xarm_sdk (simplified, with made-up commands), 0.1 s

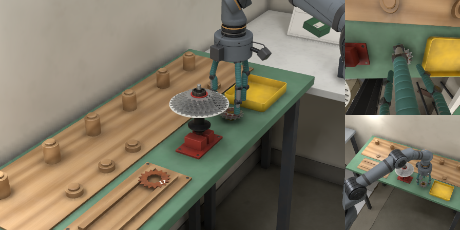R 616 -341 46, 0 0 -100, 71 -70 0, 78. Base. Camera -37 899 775, 50 -72 -48, -83 -55 -3
arm.set_servo_cartesian([615.7, -341.2, 46.3, 179.9, -0.3, 45.4])
arm.set_gripper_position(518)
base.move(0.0, 0.0, 0.0)

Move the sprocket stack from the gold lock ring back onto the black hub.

arm.set_servo_cartesian([615.6, -341.6, 36.9, 179.9, -0.2, 45.3])
arm.set_gripper_position(499)
base.move(0.0, -0.2, 0.0)
